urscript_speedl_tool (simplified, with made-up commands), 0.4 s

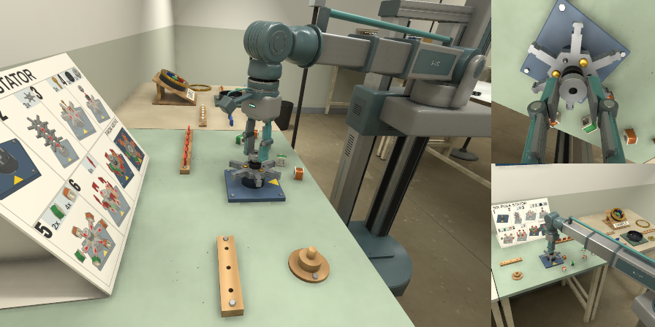R 43 259 552, 0 100 0, -71 0 71, 31. Camera 1204, 3 47 88, 100 -7 0

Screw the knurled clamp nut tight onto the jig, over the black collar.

speedl(in_tool([0.000, 0.000, 0.000, 0.00, 0.00, 0.00]), a=5)
rq_move(146)
